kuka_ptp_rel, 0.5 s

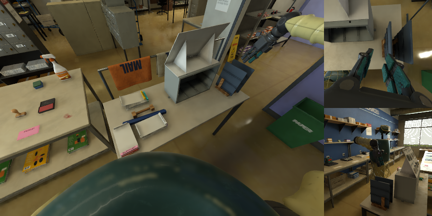R joints 118 48 56 67 -59 -68 -7, 942 -477 380, 26 20 -94, 31 -94 -12, 36. Torso joints 763. Base. Head 8 51. Camera 126 9 765, 62 8 -78, 14 -99 0

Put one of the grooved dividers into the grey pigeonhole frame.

PTP_REL {A1 -5.95, A2 1.15, A3 1.90, A4 -5.81, A5 -0.85, A6 0.27, A7 -23.36}
